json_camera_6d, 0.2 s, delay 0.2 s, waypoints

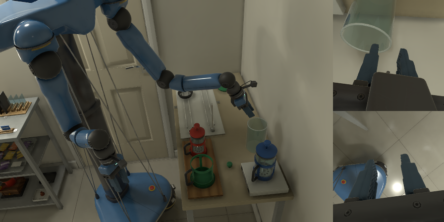R -179 294 1134, 31 85 42, -48 52 -70, 39. L 414 5 1397, 61 66 44, 15 -64 75, 32. Base. Camera 1136, -12 -77 -63
{"right": {"position": [-0.179, 0.294, 1.134], "rotation": [0.819, -0.011, -0.574, -0.484, 0.523, -0.701], "gripper": 0.039}, "left": {"position": [0.414, 0.005, 1.397], "rotation": [-0.778, 0.396, 0.488, 0.147, -0.640, 0.754], "gripper": 0.032}, "base": [0.000, 0.000, 0.000]}

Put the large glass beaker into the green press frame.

{"right": {"position": [-0.179, 0.294, 1.134], "rotation": [0.822, -0.014, -0.570, -0.480, 0.522, -0.705], "gripper": 0.039}, "left": {"position": [0.421, 0.013, 1.404], "rotation": [-0.782, 0.381, 0.493, 0.155, -0.648, 0.746], "gripper": 0.032}, "base": [0.000, 0.000, 0.000]}
